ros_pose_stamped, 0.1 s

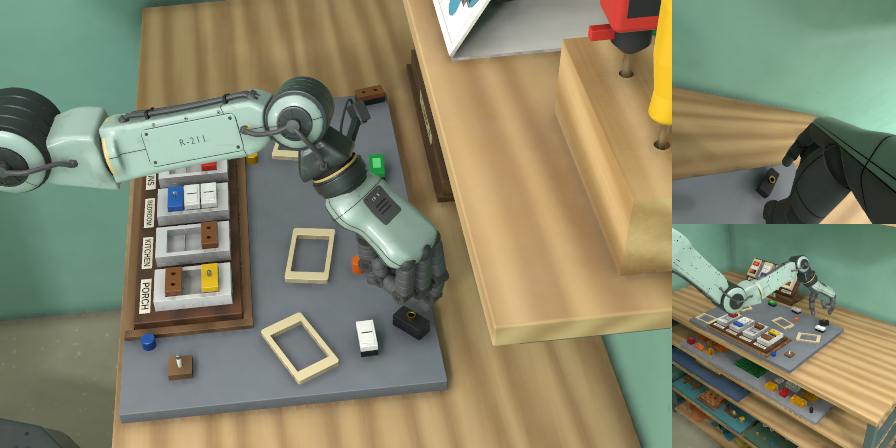R 737 -266 89, 0 1 -100, 63 -78 -1, 36, tips 20 18 149, 20 93 150, 8 53 90, -13 48 80. Camera 460 -1171 1071, 16 72 -68, 96 -26 -5
pose: {position: {x: 0.7372, y: -0.2661, z: 0.0892}, orientation: {x: -0.943, y: -0.334, z: 0.000, w: 0.006}}
gripper: {position: 0.0356}
thumb: {thumb_x: 0.0196, thumb_y: 0.0184, thumb_z: 0.1486}
index: {index_x: 0.0196, index_y: 0.0935, index_z: 0.1499}
middle: {middle_x: 0.0080, middle_y: 0.0528, middle_z: 0.0899}
ring: {ring_x: -0.0134, ring_y: 0.0483, ring_z: 0.0801}

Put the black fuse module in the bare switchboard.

pose: {position: {x: 0.7466, y: -0.2765, z: 0.0735}, orientation: {x: -0.958, y: -0.288, z: 0.002, w: 0.000}}
gripper: {position: 0.0358}
thumb: {thumb_x: 0.0197, thumb_y: 0.0183, thumb_z: 0.1486}
index: {index_x: 0.0196, index_y: 0.0936, index_z: 0.1499}
middle: {middle_x: 0.0077, middle_y: 0.0527, middle_z: 0.0898}
ring: {ring_x: -0.0134, ring_y: 0.0482, ring_z: 0.0804}
